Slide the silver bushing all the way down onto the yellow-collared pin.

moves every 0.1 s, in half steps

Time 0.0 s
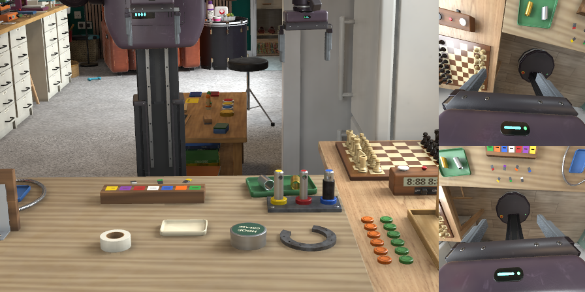C516 R456570726500600500400500490110e386468746 L555584733500600500400500491110e569493803

R498500503 L498498503
L499500502
L500502500497496501500
R497498501 L502508497496492502500e514520504
L505514496493488503500e520534506
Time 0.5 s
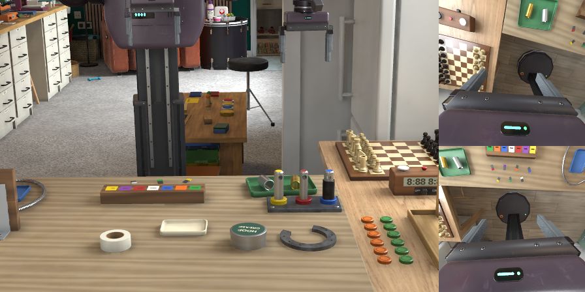C516 R456570726500600500400500490110e386468746 L555585733499600499401499488110e570495804

L506522492491482506500e523544508
L502530487490480508500e527556506
L498538482490478508500e531568501
L491546477490478508500e532578495
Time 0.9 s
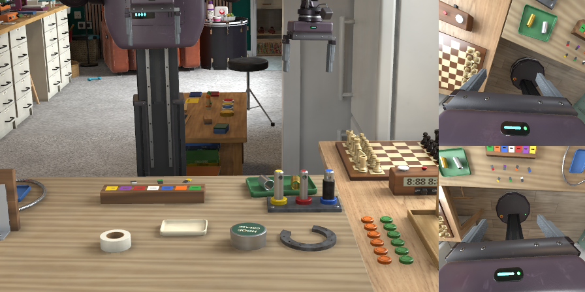C516 R456570726500600500400500490110e386469746 L556593729494599491404492473110e576507806

L481550471492478509500e532586485
L468554465492480509500e525590469
L460554459494484506500e523590458
L449552454495490504500e517582442
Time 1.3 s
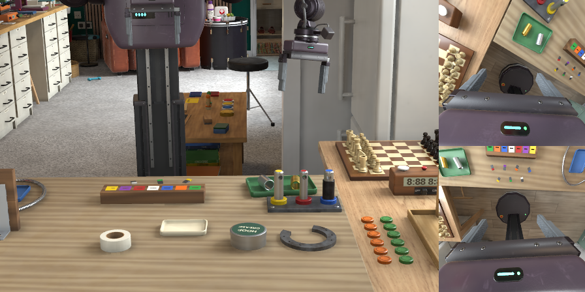C516 R456570726500600500400500490110e385468746 L551605721490598484410484460110e582526800

L441548451494494501500
L437540451495498497500e503566423
L436530448494500491500e495552413
L440520449492504487500e488536413
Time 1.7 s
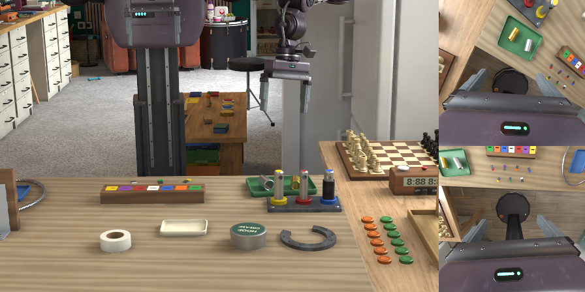C516 R456570726500600500400500490110e386468746 L537614709492598481410484458110e583540783

L447514453491506485500e482520414
L453508459491506485500e477508418
L460500462489506483500e476502427
L468498465489508483500e477498437
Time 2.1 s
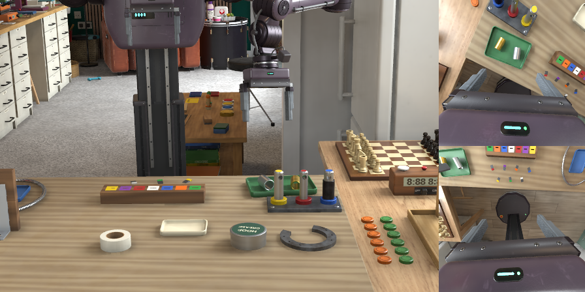C516 R456570726500600500400500490110e386469746 L527617699503597474407493463110e579543766

L477494470491506485500e482492447
L484494480492504487500e485490461
L489494488494504491500
L493496496
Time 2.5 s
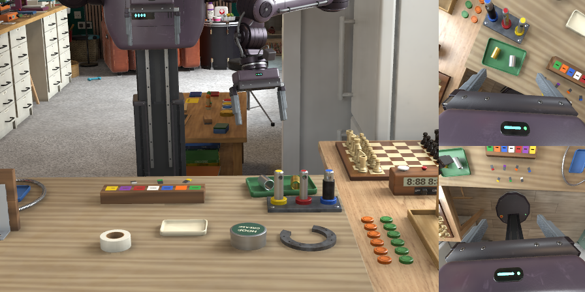C516 R456570726500600500400500490110e386469746 L524616693511594468405500467110e575541757

hold
L497498501
hold
hold
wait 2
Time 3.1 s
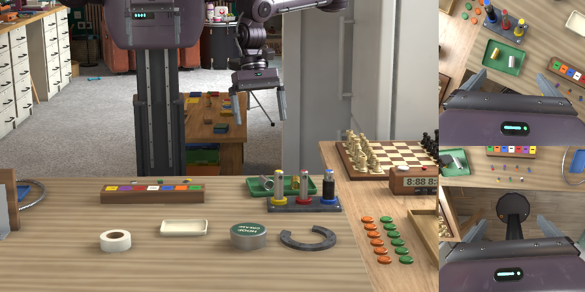C516 R456570726500600500400500490110e386469746 L523616693511594468405500468110e575541756

L497496505
hold
L496496502
hold
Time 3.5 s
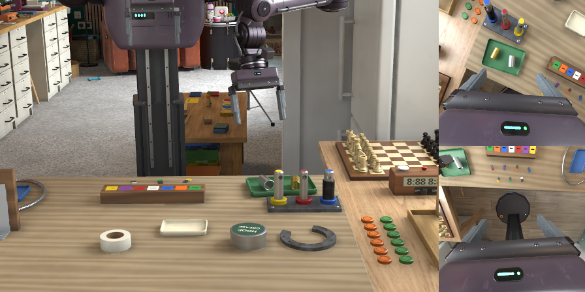C516 R456570726500600500400500490110e386469746 L523615693511594468405500468110e575541756

hold
L499498502500500500460
L498498503500500500460
L498498503500500500460
hold
L499500502498500499460
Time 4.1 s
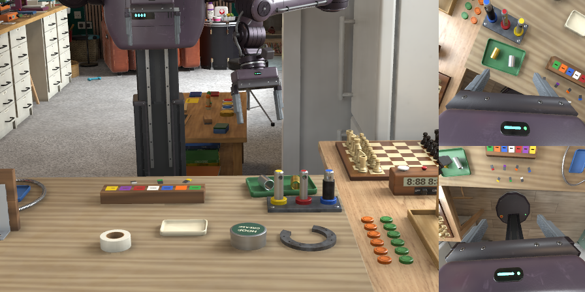C516 R456570726500600500400500490110e386469746 L523615693511594468405500468088e575541756

L497500501498500499460
L496498502500500500468
hold
L499498502
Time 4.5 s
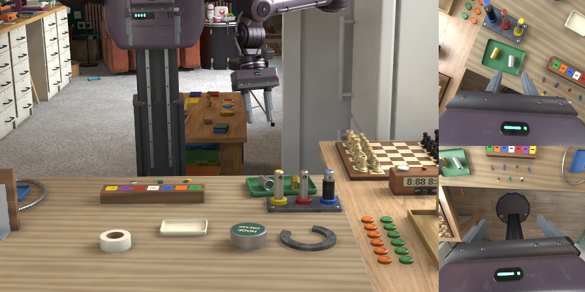C516 R456570726500600500400500490110e386469746 L523616693511594468405500468042e575541756

L499498502
hold
hold
L499538494e496508495
L502580487e494516491
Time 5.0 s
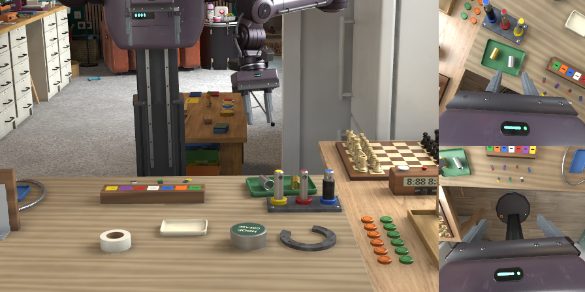C516 R456570726500600500400500490110e386468746 L523619693511594468405500468042e575542756

L505596484
L505594484
L503594488
L503590488
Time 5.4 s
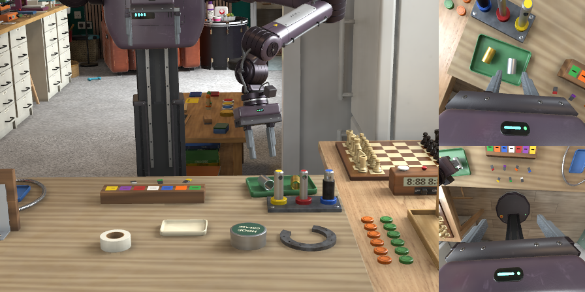C516 R456570726500600500400500490110e386468746 L525640689511594468405500468042e572549754

L502572489
L502552494
L499534497
L500522500
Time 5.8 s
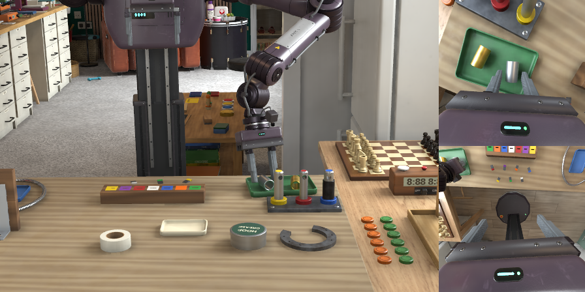C516 R456570726500600500400500490110e386468746 L525653687511594468405500468042e570554753

hold
L499500502
hold
L499498502500502500460
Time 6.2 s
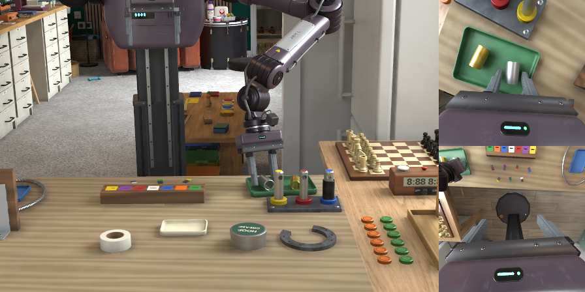C516 R456570726500600500400500490110e386468746 L525655686511594468405500468042e570555753

L499498502500502500460
L499498502500500500460
hold
hold
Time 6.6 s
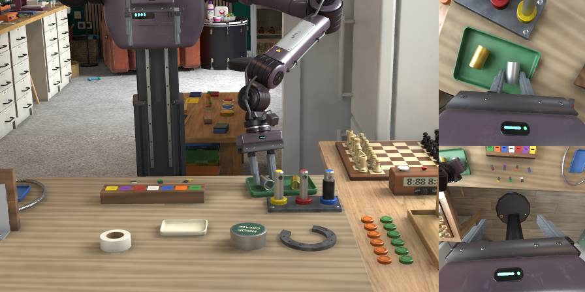C516 R456570726500600500400500490110e386468746 L525655686511594468405500468027e570555753

L497498501500500500468
hold
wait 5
L499476502498508496500e502484497
L499452497495520489500
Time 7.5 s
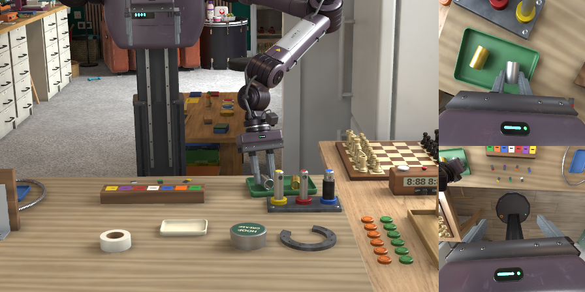C516 R456570726500600500400500490110e386468746 L525653686511594467404501471027e570553753

L504440491493542478500
L506442487493560467500
L507448483492568461500
L506456480492568458500
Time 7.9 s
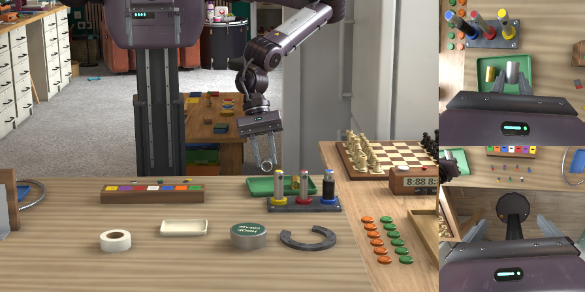C516 R456570726500600500400500490110e386468746 L527641683515589456403522511027e573548754

L505462477492566454500e505476496
L505466477493564452500e503476495
L505468474494562451500e501480496
L505472474494562448500e498480496
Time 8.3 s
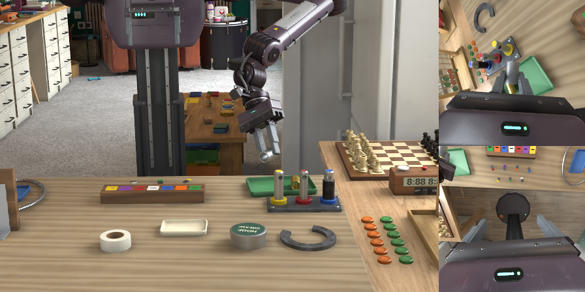C516 R456570726500600500400500490110e386468746 L528634678520581445428550548027e574543754

L506474473496560445500
L506476473497556443500
L504478472498554441500
L502480472499554437500e492486483
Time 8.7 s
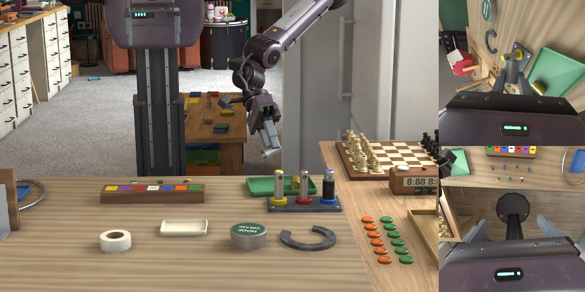C516 R456570726500600500400500490110e386468746 L530628671525568431490572568027e573538752

L502480472500550435500e495500489
L502482472500548435500e494506494
L502486472501546433500e492504487
L500488471502542432500e482502476
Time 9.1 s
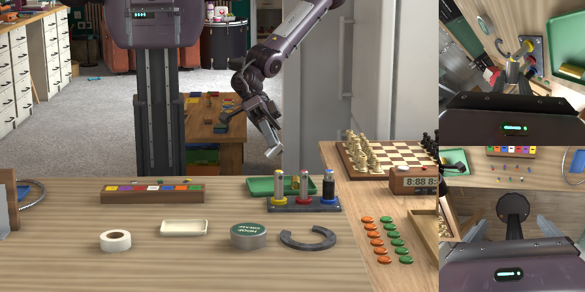C516 R456570726500600500400500490110e386468746 L531625664529555422550561561027e571538750

Re504500498 L500490471501540429500e475498465
L497494472502538427500e469498460
L499496473504532433500e468500457
L498498477504524440500e464500460
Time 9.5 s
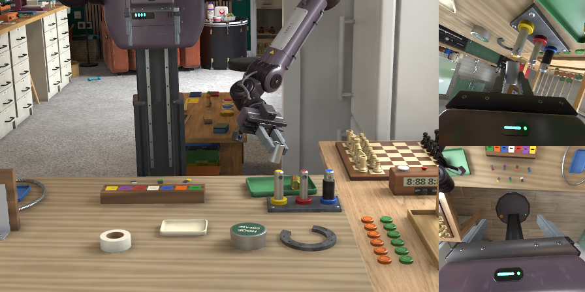C516 R456570726500600500400500490110e386468746 L531624657532541414588522543027e565538742

L499504480501516458500e472510470
L499506483500510474500e483518482
L500502493e494514494
L498498499499502497500
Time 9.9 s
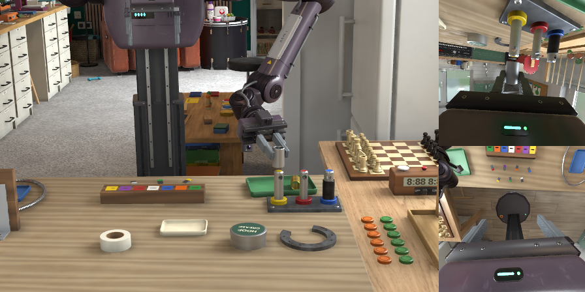C516 R456570726500600500400500490110e386468746 L532625653533535412594500535027e561539737

hold
hold
L497506501
L497514501e497520501
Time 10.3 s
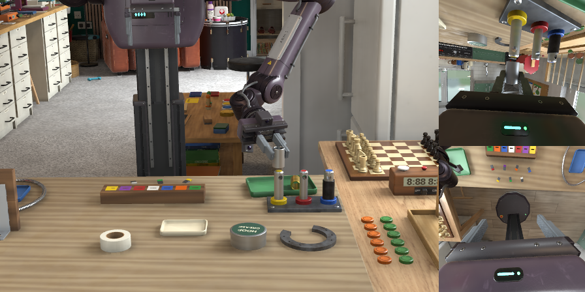C516 R456570726500600500400500490110e386468746 L532626653533534412594500535027e561540737

L499514502e501524503
L501510503e501520503
L498510503e499520502
L498514503e496520499
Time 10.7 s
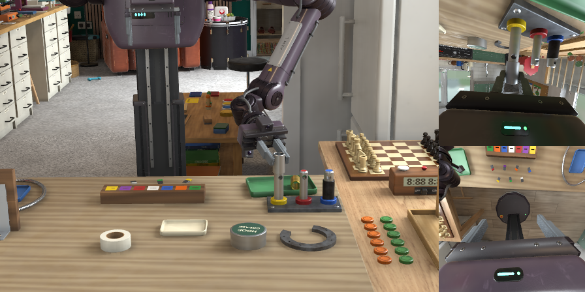C516 R456570726500600500400500490110e386468746 L532629653533534412594501535027e561544738

L498526503e492528497
L498534503e491538499
L498538503e492542504
L498538503e491544506
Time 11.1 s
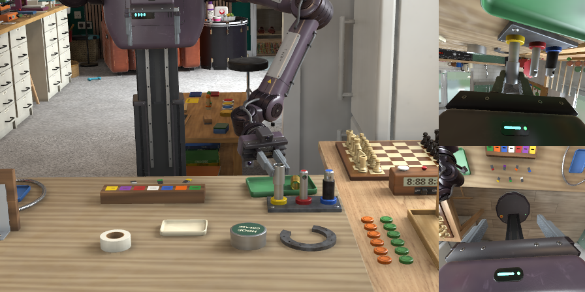C516 R456570726500600500400500490110e386468746 L532637653533534412594500535027e559551738

L498538503e488544504
L498536503e488542507
L498526503e493532507
L498512503e497518505
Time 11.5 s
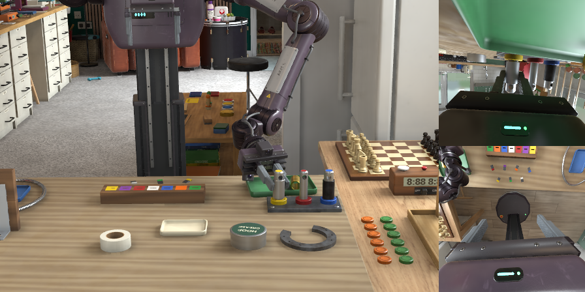C516 R456570726500600500400500490110e386468746 L532645653533534412594501535027e557559739

Le499508504
hold
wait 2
L498500503500500500515
hold
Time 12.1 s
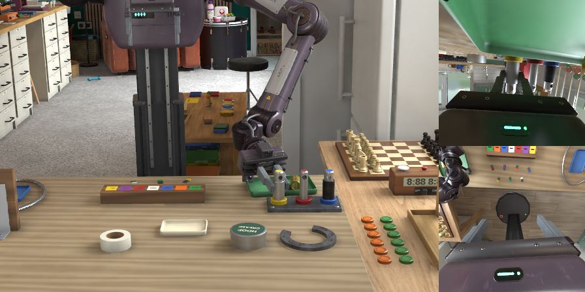C516 R456570726500600500400500490110e386468746 L532645653532534412594500535027e557560739

hold
hold
hold
hold
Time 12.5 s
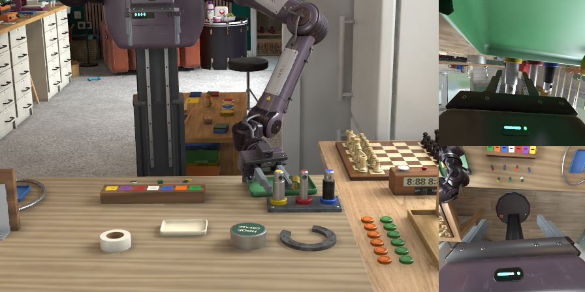C516 R456570726500600500400500490110e386468746 L532646653532534412594500535042e557560739

L497494505
L490480522e512500510
L484462542e523498523
L481440554e530492527
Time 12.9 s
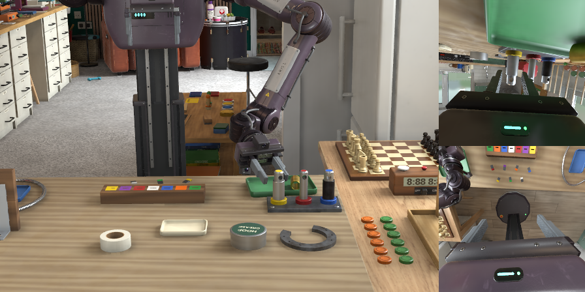C516 R456570726500600500400500490110e386468746 L530640659532535412594501535042e560560742

L479422558e531488530
L480416552e530492531
L485422541e525498531
L490438527e516502523
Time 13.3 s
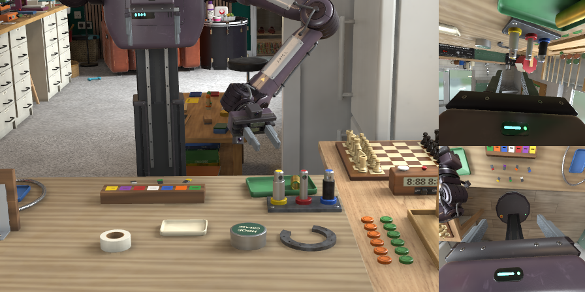C516 R456570726500600500400500490110e386468746 L526623669532535412594501535042e566558749

L492454516e510498514
L494474508
hold
hold
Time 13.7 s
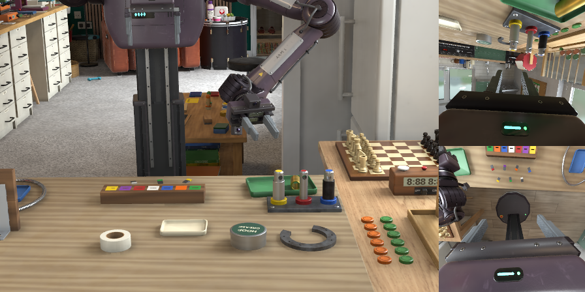C516 R456570726500600500400500490110e386468746 L525619671532534412594501535042e568557750

L498498503
hold
hold
hold
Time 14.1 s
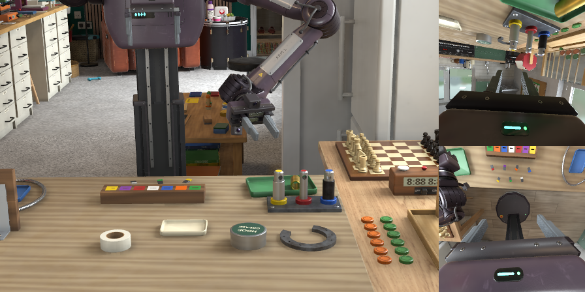C516 R456570726500600500400500490110e386468746 L525619671532534412594501535042e567557750

hold
hold
hold
hold
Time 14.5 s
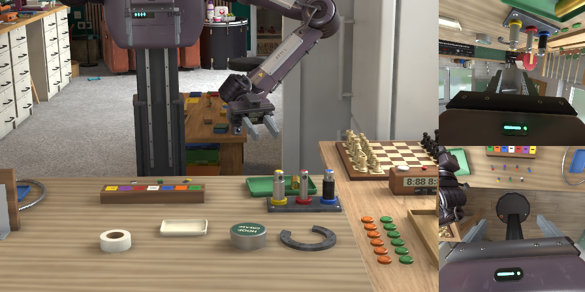C516 R456570726500600500400500490110e386468746 L525619671532534412594501535042e567557750

done
